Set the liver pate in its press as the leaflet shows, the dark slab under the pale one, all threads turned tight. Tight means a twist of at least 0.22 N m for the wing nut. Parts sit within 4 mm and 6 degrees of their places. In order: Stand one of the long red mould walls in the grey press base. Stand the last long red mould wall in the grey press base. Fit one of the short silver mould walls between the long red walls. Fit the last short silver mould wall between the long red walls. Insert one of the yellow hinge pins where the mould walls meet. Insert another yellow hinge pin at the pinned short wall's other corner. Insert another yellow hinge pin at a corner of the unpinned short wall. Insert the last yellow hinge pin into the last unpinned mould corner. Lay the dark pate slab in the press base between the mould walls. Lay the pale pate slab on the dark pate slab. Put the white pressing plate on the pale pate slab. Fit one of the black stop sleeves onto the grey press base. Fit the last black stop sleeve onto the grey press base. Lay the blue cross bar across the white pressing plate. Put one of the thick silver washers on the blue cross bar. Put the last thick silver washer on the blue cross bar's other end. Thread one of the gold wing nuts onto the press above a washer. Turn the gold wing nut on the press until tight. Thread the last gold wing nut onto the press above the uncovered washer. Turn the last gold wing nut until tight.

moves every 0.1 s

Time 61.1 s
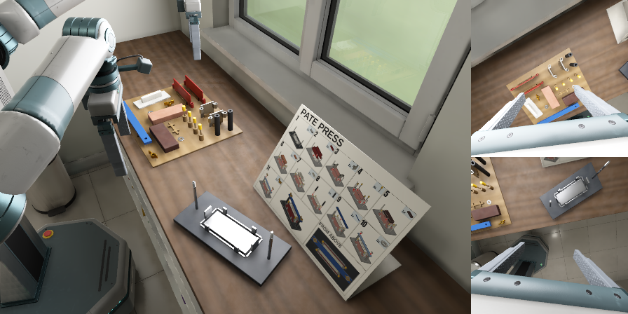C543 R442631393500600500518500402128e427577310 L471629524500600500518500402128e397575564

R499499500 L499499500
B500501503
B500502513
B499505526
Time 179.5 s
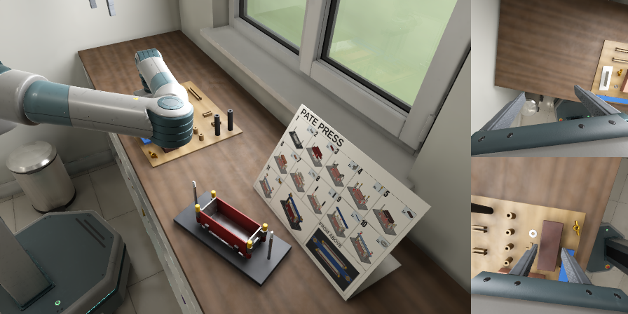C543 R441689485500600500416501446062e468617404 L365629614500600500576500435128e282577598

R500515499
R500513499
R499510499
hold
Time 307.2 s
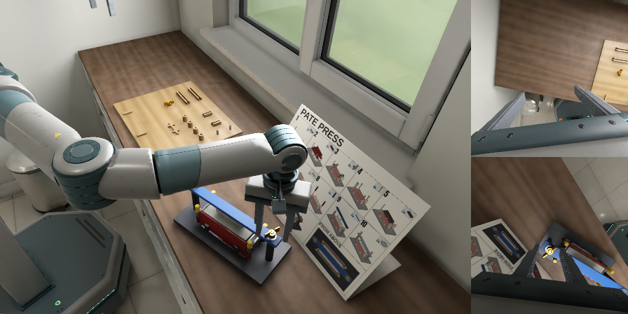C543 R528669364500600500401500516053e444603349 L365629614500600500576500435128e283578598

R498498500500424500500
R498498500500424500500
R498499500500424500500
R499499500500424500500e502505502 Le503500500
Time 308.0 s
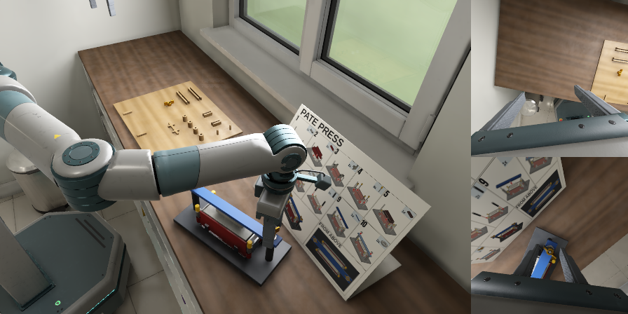C543 R528669364500600500463500407053e444603349 L365629614500600500576500435128e283578598

R498499500500495500500
hold
hold
hold
R499499499500501500460
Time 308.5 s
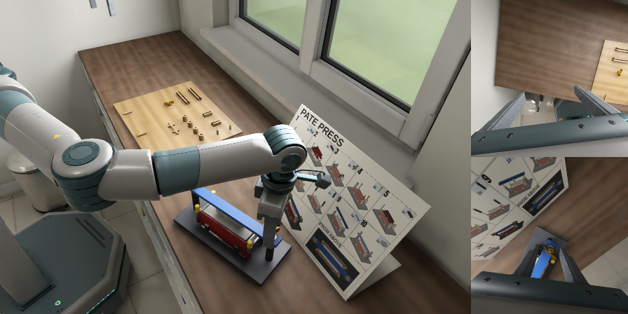C543 R528669364500600500466500406053e444603349 L365629614500600500576500435128e283578598

R499499499500503500460
R499499499500509500460
R499499500500517500483
R499499500500535500500
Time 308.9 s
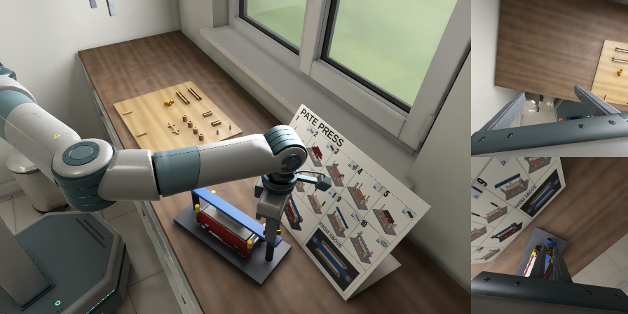C543 R528669364500600500459500409016e444603349 L365629614500600500576500435128e283578598

R499499500500553500500
R499499500500566500500
R499499500500573500500
R499499500500575500500
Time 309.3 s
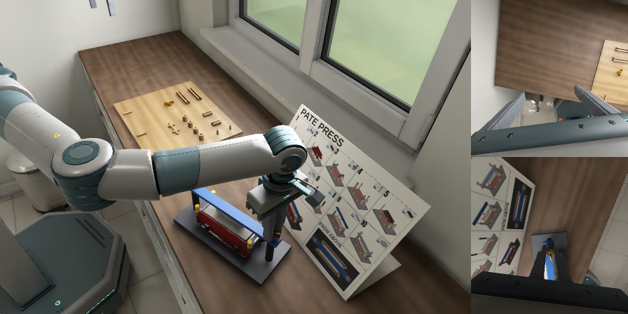C543 R528669364500600500420500440016e444603349 L365629614500600500576500435128e283578598

R499499500500576500500
R499499500500576500500
R499499500500577500500
R499499500500577500500
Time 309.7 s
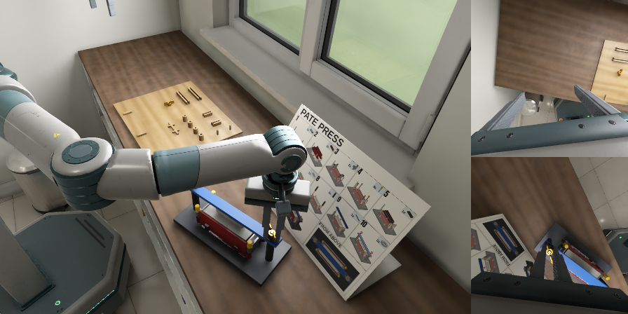C543 R528670364500600500403500526016e444603349 L365629614500600500576500435128e283578598

R499499500500577500500
R499498500500577500500
R499498500500576500500
R499498500500576500500e502504502
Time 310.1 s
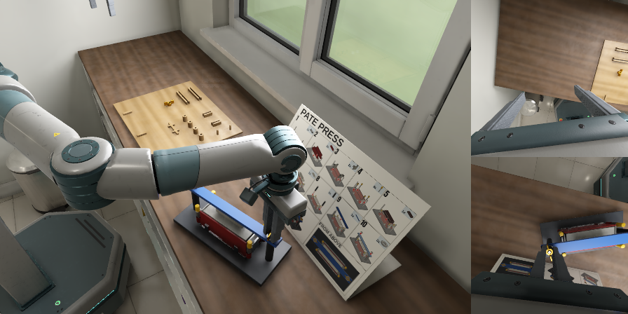C543 R528670364500600500453500588016e444602349 L365629614500600500576500435128e283578598

R500498500500576500500
R500498500500577500500
R500498500500577500500
R500498499499577499500
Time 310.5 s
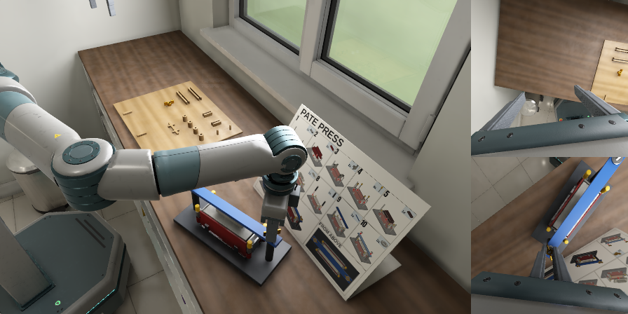C543 R528670364500600500521500598016e444603349 L365629614500600500576500435128e283578598

R500498499499577499500
R499498499499577500500
R499498499500577500500
R499498499500577500500
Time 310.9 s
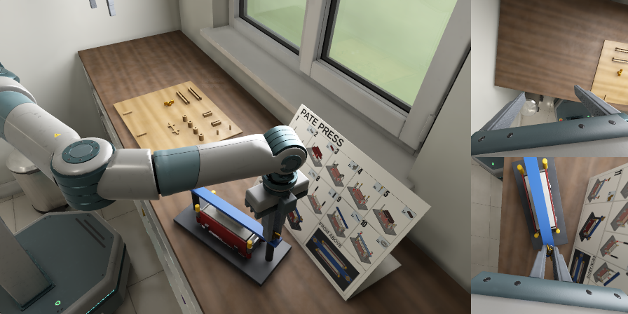C543 R528670364500600500590500543016e444603349 L365629614500600500576500435128e283578598

R499498499500576500500
R499498499499576500500
R499498499500576500500
R499498499500577500500
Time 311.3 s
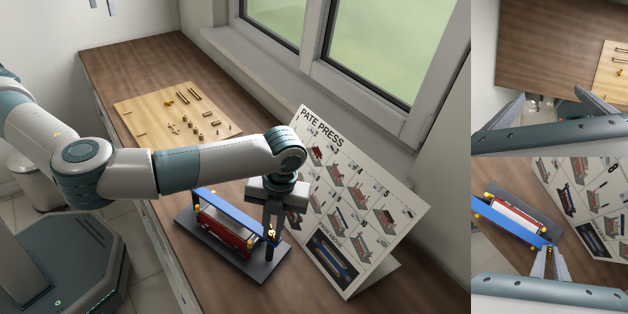C543 R528670364500600500597500474016e444602349 L365629614500600500576500435128e283578598

R499498499500573500500e503505502 Le502501501
R499498499500554500500
R499498499500534500500
hold
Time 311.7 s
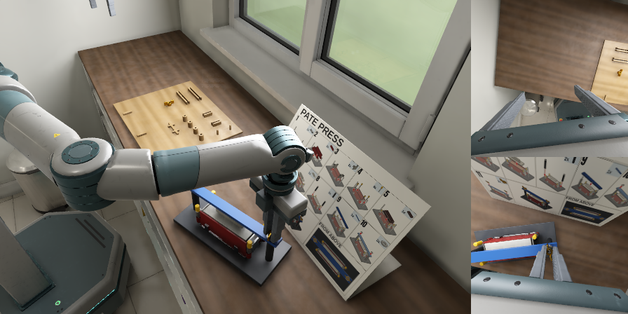C543 R528670364500600500555500416016e444603349 L365629614500600500576500435128e283578598

hold
hold
hold
hold
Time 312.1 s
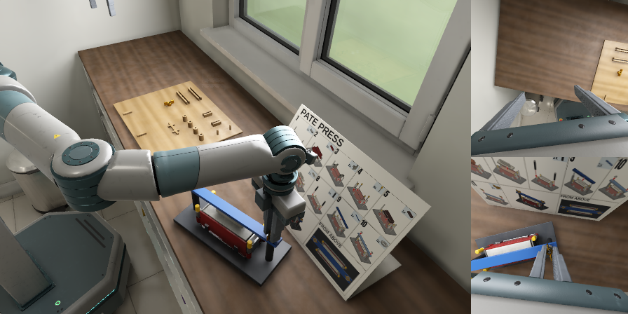C543 R528670364500600500549500413016e444603349 L365629614500600500576500435128e283578599

R499498499500491500537
R499498499500480500500
R499498500500462500500
R498498500500445500500
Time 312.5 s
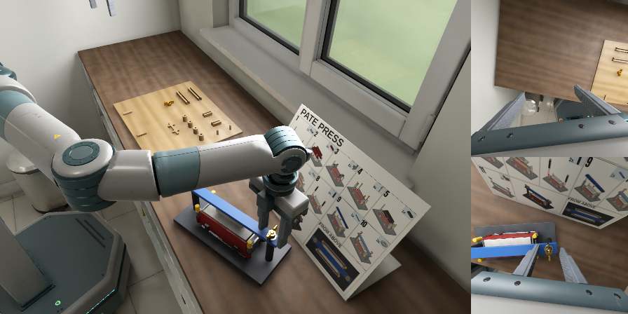C543 R529670364500600500568500427053e444603349 L365629614500600500576500435128e283578599

R498498500500433500500
R498498500500427500500
R498499500500425500500
R499499500500424499500
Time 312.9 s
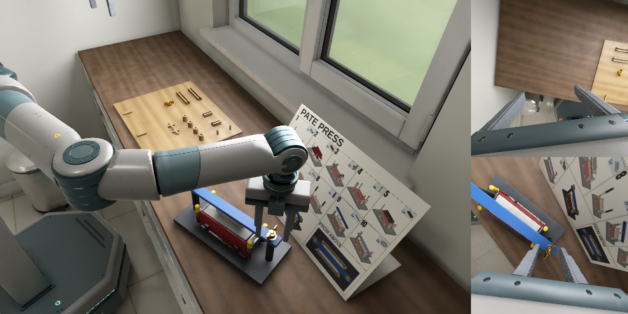C543 R528670364500600500600500494053e444603349 L365629614500600500576500435128e283578599

R499499500500424499500
R499498500500424499500
R498498500500424500500
R498498500500424500500
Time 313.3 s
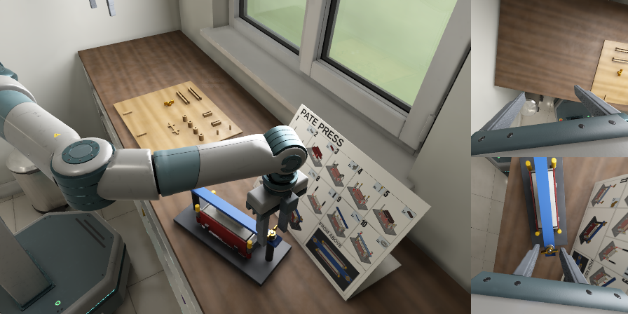C543 R528670364500600500580500560053e444602349 L365629614500600500576500435128e283578599

R498499500500424500500
R499499500500424500500
R499498500500424500500
R499498500500424500500e502504501
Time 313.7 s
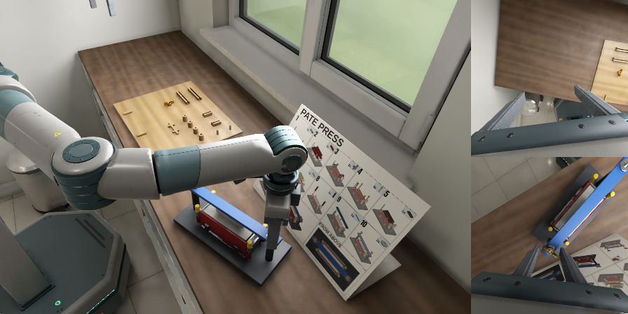C543 R528670364500600500502500600053e444602349 L365629614500600500576500435128e283578599

R498498500500424500500
R499499500500424500500
R499498500500424500500
R499499500500424500500
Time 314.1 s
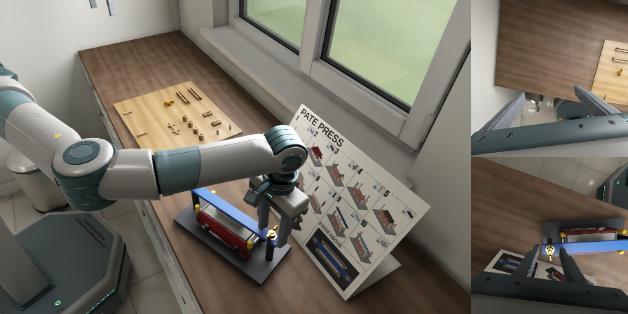C543 R528670364500600500429500571053e444603349 L365629614500600500576500435128e283578598

R498499500500424500500
R498499500500424500500
R498498500500424500500
R499498500500424500500
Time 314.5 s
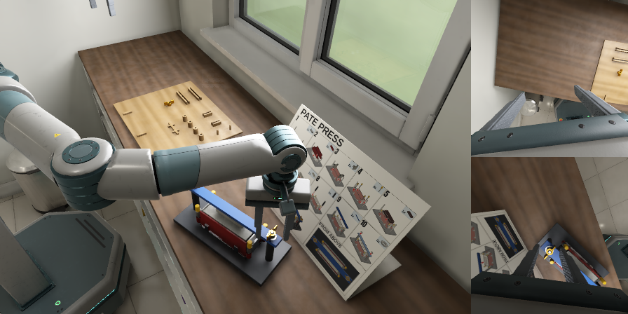C543 R528670364500600499400500498053e444603349 L365629614500600500576500435128e283578598

R499498500500424500500
R499498500500424500500
R498498500500424500500
R498499500500424500500
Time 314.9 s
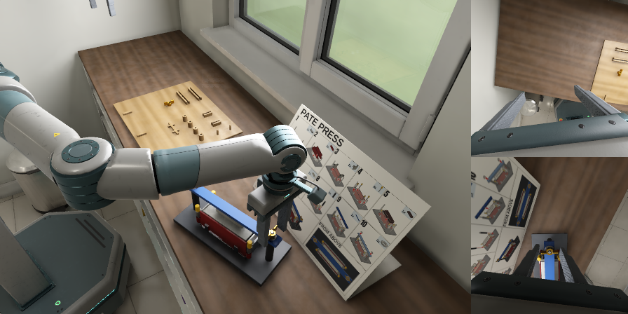C543 R528669364501600500433500426053e444602349 L365629614500600500576500435128e283578598

R498499500500424500500e503505503 Le503501501
R499499500500428500500
R499498500500445500500
R499499500500463500500
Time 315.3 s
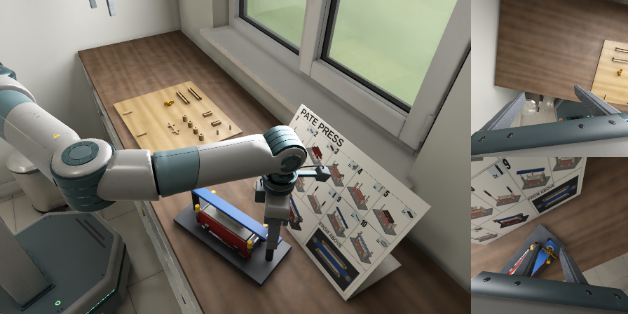C543 R528670364500600500495500400053e444603349 L365629614500600500576500435128e283579599

hold
hold
hold
hold
hold
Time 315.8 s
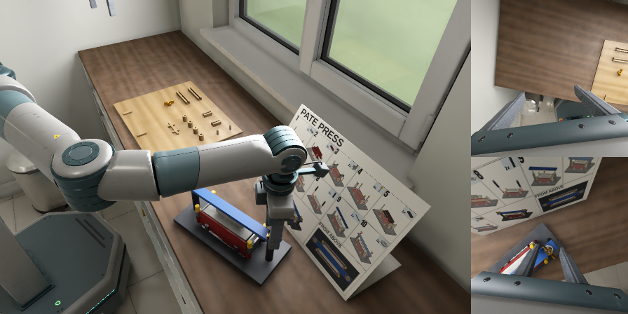C543 R528670364500600500504500400053e444603349 L365629614500600500576500435128e283579599

R498498501500502500460
R498498501500504500460
R498498501500509500460
R498498501500517500483
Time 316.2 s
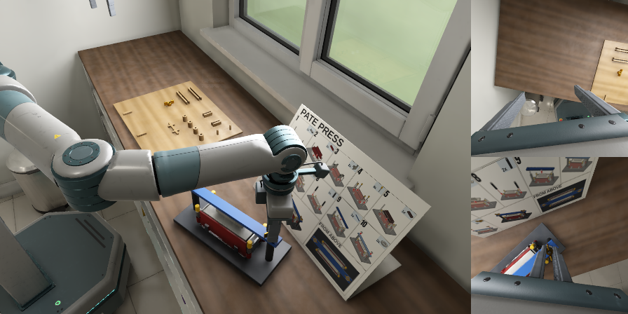C543 R528670364500600500499500400016e444603349 L365629614500600500576500435128e283579599

R498498500500535500500
R498498500500553500500
R498498500500566500500
R498498500500572500500
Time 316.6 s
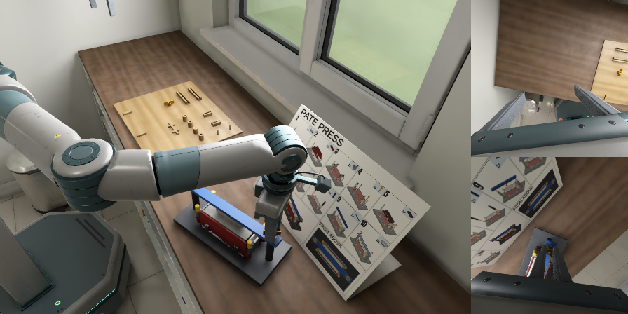C543 R528670364500600500448500414016e444603349 L365629614500600500576500435128e283579599

R498498501500575500500
R498498501500576500500
R498498501500576500500
R499498501500576500500
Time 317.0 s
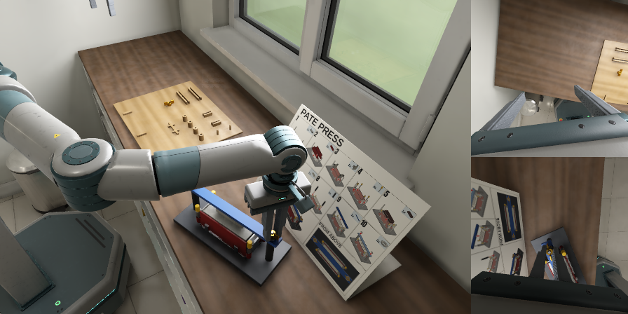C543 R528670364500600500405500468016e444603349 L365629614500600500576500435128e283579599

R499498501500576500500
R499498501500577500500
R499498501500577500500
R499498501500577499500
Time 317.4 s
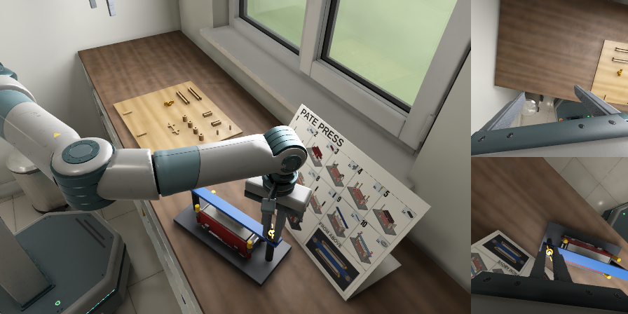C543 R528670364500600500417500555016e444602349 L365629614500600500576500435128e283579599

R499498501500576499500e502503501
R499498501500576499500 Le503498499
R499498501500576500500
R499498501500577500500
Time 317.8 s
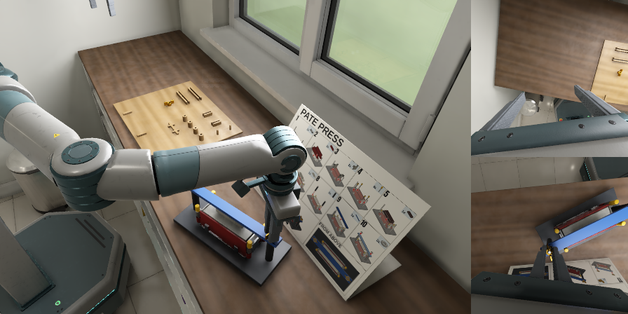C543 R528670364500600500482500598016e444602349 L365629614500600500576500435128e283578599

R499498501500577500500
R499498500500577500500
R499498500500576500500e502504502
R499498500500576500500
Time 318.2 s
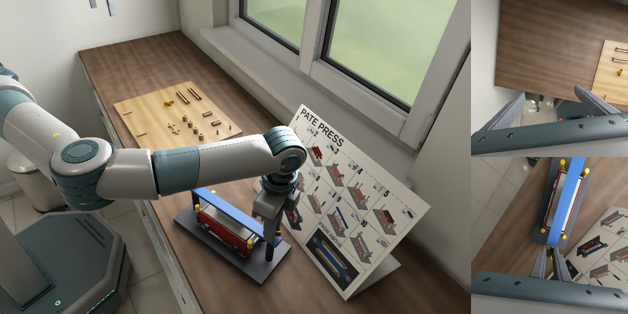C543 R528670364500600500559500581016e444602349 L365629614500600500576500435128e283578598

R499498500500576500500
R499497500500577500500
R499497500500577500500
R499497500500577500500
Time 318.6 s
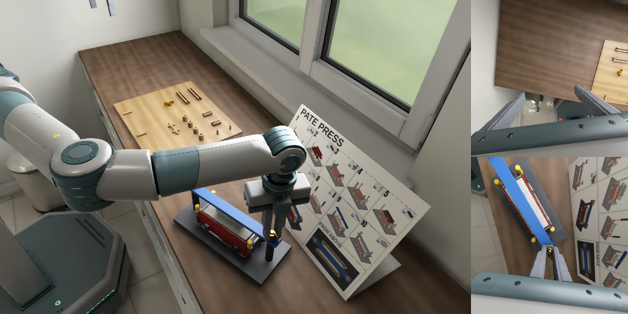C543 R528670364500600500599500513016e444603348 L365629614500600500576500435128e283578598

R499497500500576500500
R499497500500576500500
R499497500500576500500
R499497500500573500500
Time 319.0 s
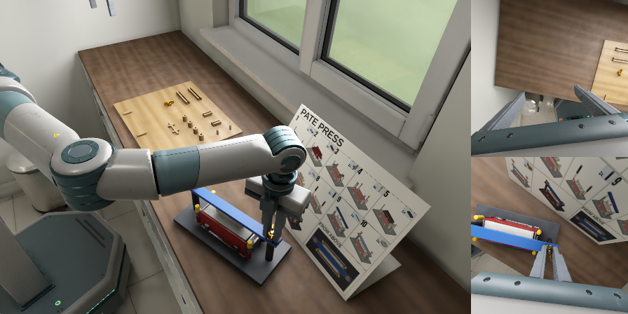C543 R528670364500600500578500437016e444602348 L365629614500600500576500435128e283578598

R499497500500554500500
R498497500500532500500
hold
hold
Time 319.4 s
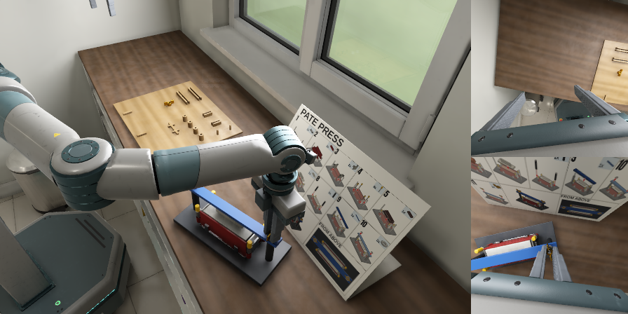C543 R528670364500600500550500414016e444602349 L365629614500600500576500435128e283578598

R498497500500502500500
hold
hold
R498497500500492500537
R498497500500481500500
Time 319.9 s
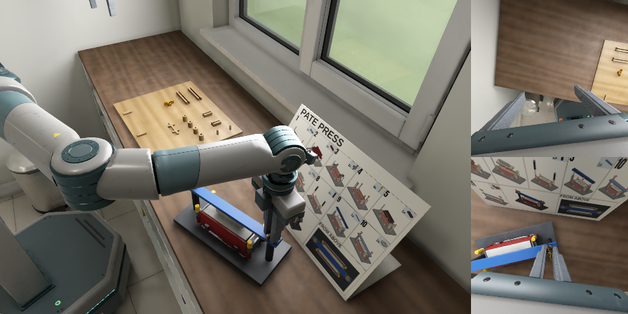C543 R528670364500600500550500413024e444602348 L365629614500600500576500435128e283578598

R498497500500462500500
R499499500500445500500
R499500500500433500500
R499499500500427500500
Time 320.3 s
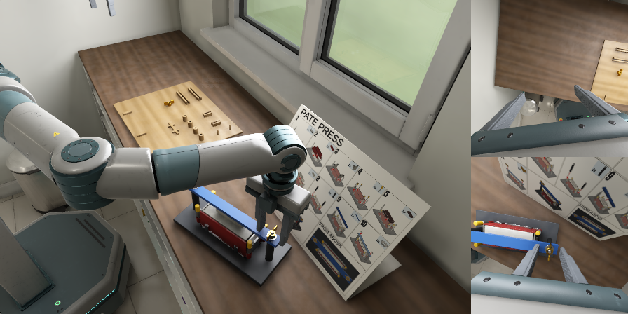C543 R528669364500600500579500439053e444602349 L365629614500600500576500435128e283578598

R498499500500425500500
R498498500500424500500
R498498500500424500500
R499498500500424500500
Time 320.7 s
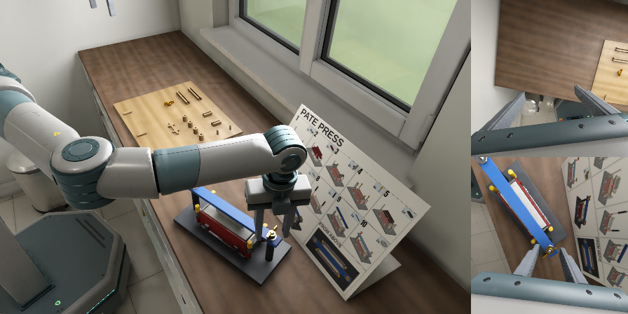C543 R528669364500600500597500523053e444602349 L365629614500600500576500435128e283578598

R499499500500424500500
R499499500500424499500
R499499500500424499500
R498498500500424499500
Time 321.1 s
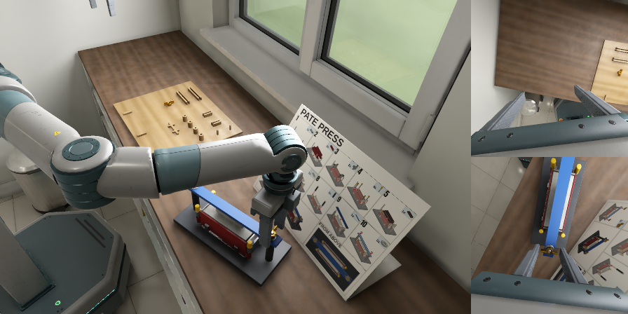C543 R528670364500600500551500586053e444601349 L365629614500600500576500435128e283578598

R498498500500424500500
R498498500500424500500e502504501
R499498500500424500500
R499499500500424500500
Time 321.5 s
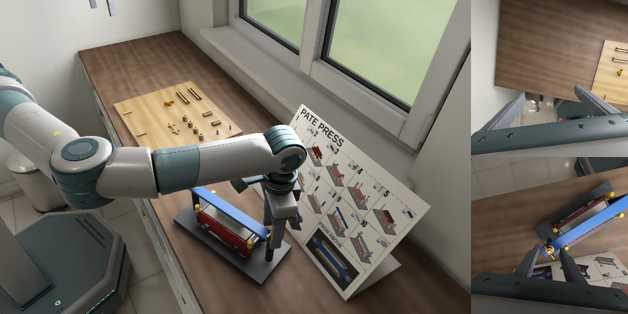C543 R528670364500600500473500596053e444602349 L365629614500600500576500435128e283579598

R499499500500423500500
R498499500500423500500
R498498500500424500500
R498498500500424500500
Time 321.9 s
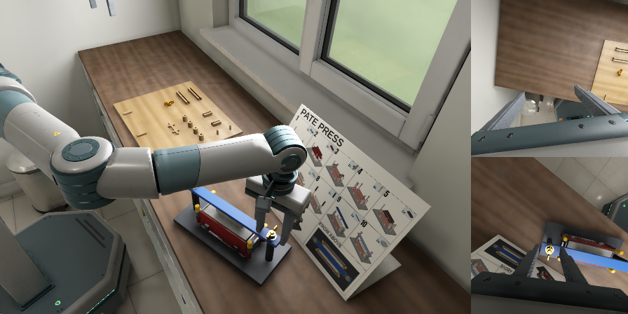C543 R528670364500600500411500546053e444602349 L365629614500600500576500435128e283579598

R499498500500424500500
R499499500500424500500
R499499500500424500500
R498499500500424500500
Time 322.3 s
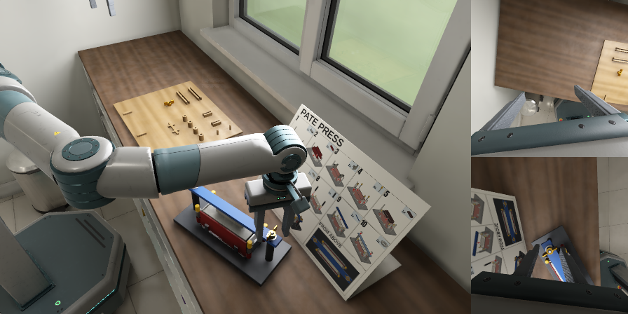C543 R528670364500600500405500468053e444602349 L365629614500600500576500435128e283579598

R498498500500424500500
R498498500500424500500e502504501
R499498500500424500500
R499499500500427500500
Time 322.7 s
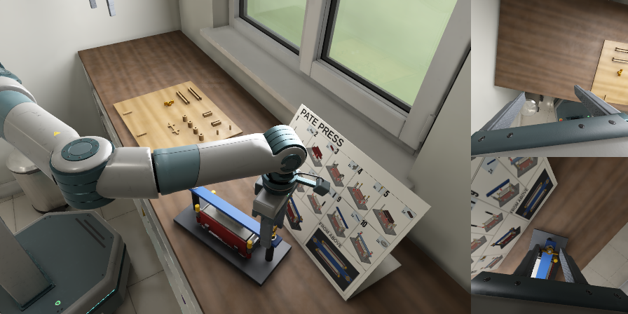C543 R528670364500600500448500414053e444602349 L365629614500600500576500435128e283579598

R499499500500446500500
R498499499500468500500
R498498500
hold
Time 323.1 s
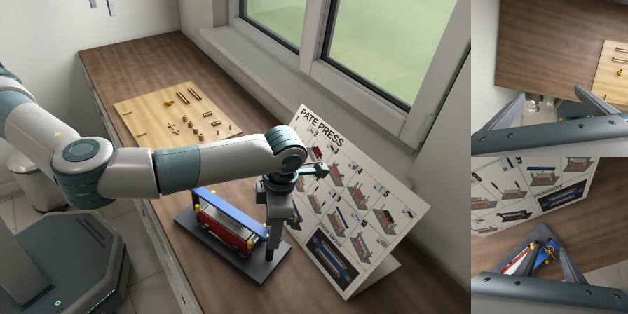C543 R528670364500600500502500400053e444602349 L365629614500600500576500435128e283579598

hold
hold
R499499499500501500460
R499499499500503500460
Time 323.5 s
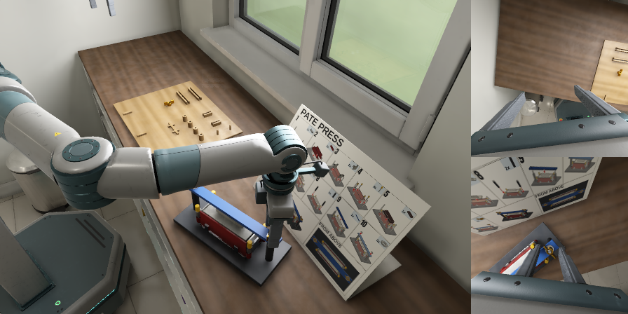C543 R528670364500600500503500400033e444602349 L365629614500600500576500435128e283579598

R499499499500509499460
R499499500500517499483
R499499500500535499500
R499499500500552500500
